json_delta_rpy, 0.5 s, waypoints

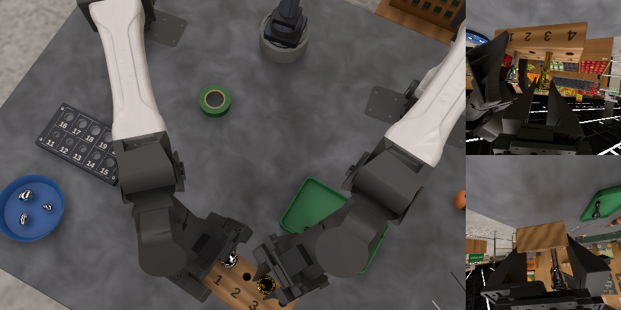R 485 55 101, 17 68 -71, -97 24 -1, 70. L 492 137 173, 65 -53 -55, 63 77 0, 26. Camera 582 129 943, -31 -13 -94, -37 93 -1

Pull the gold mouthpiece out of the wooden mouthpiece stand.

{"right": {"position": {"x": 13.1, "y": 12.0, "z": 33.4}, "rotation": {"roll": 3.6, "pitch": -4.0, "yaw": 0.1}, "grip": 0.80}, "left": {"position": {"x": 7.5, "y": 6.7, "z": 40.8}, "rotation": {"roll": 4.1, "pitch": -3.9, "yaw": 0.7}, "grip": 0.21}}
